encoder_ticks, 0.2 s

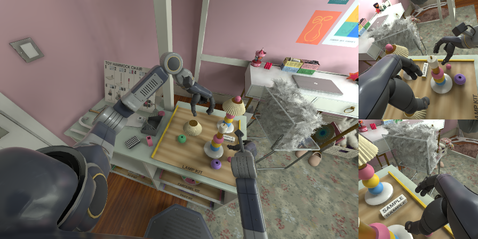R joints 38 -1 -57 111 -32 -69 92, 491 -141 121, 56 33 -77, 51 -86 0, 64, tips 15 7 125, 24 86 125, 7 87 126, -10 40 66, -21 39 60. L joints 29 69 -54 84 83 -88 -7, 491 59 287, -21 -14 -97, -53 85 -1, 46, tips 15 -16 124, 24 -77 126, 6 -78 125, -10 -40 66, -21 -39 60. Torso joints 578. Base. Camera 94 38 678, 63 20 -75, 31 -95 1
2476,2038,1402,3316,1686,1265,3100,64,15,7,125,24,86,125,7,87,126,-10,40,66,-21,39,60,2378,2828,1435,3007,2994,1051,1968,46,15,-16,124,24,-77,126,6,-78,125,-10,-40,66,-21,-39,60,578,0,0,2048

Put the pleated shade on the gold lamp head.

2476,2040,1401,3317,1687,1262,3100,64,15,7,124,24,86,125,6,87,126,-10,40,66,-22,39,60,2431,2804,1427,3057,2966,1067,2052,46,14,-16,125,24,-77,126,6,-78,125,-10,-40,66,-21,-39,60,577,0,0,2048
